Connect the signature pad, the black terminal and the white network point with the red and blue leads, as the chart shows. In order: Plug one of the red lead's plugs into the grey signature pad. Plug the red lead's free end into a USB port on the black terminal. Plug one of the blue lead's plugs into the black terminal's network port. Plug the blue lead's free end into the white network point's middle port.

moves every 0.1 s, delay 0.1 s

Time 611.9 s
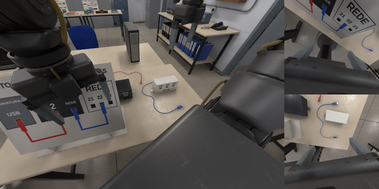C548 R539540360500600500579500561110e584471313 L461552286500600500579500562110e410478248 E462548

hold
R500499500 L500499500
R500496500e500496500 L500496500e500496500
R500491500e500491500 L500491500e500491500
R500487500e500487500 L500487500e500487500
R500484499e500484501 L500484499e499484500
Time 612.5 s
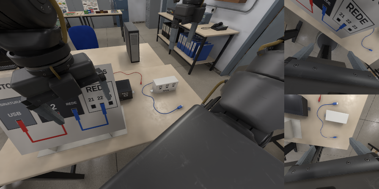C548 R539539360500600500579500561110e584471313 L461552286500600500579500562110e410478248 E462548

R500480499e500480500 L500480499e500480500
R500475500e499477499 L500476500e500477499
R500472500e497475498 L500473500e502475497
R499473500e498476498 L500473500e501476498
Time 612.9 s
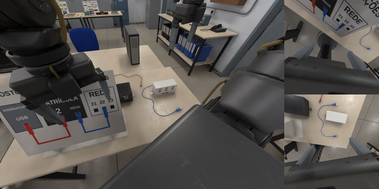C548 R539538360500600500579500562110e584469313 L461551286500600500579500562110e410476247 E462548

R500478499e499478500 L500477499e500478500
R500479499e500479500 L500479500e499479501
R500479500e500478500 L499479500e500478500
R500478500e500478500 L499478500e500478500
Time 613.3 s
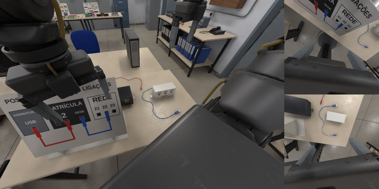C548 R539538360500600500579500562110e584470313 L461550286500600500579500562110e410477248 E462548

R500477500e500478500 L500477499e500477499
R500478499e500478500 L500478500e500478500
R500478500e500478500 L500478500e500478500
R500479500e500478500 L500479500e500479501
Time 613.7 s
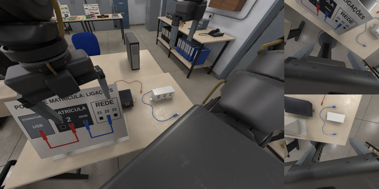C548 R539538360500600500579500562110e584469313 L461550286500600500579500562110e410476247 E462548

R500479500e500479501 L500479500e500479501
R500478500e500478500 L500478500e500478500
R500477500e500478500 L500477500e500477500
R500479499e500478500 L500479499e500478500
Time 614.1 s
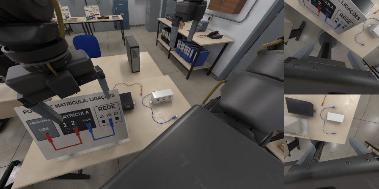C548 R539538360500600500579500562110e584470313 L461550286500600500579500562110e410477247 E462548

R499478499e500478500 L500478499e500478500
R500478500e500478500 L500479500e500478500
R500477500e500478500 L500477500e500478500
R500479500e500479501 L500479500e500479501
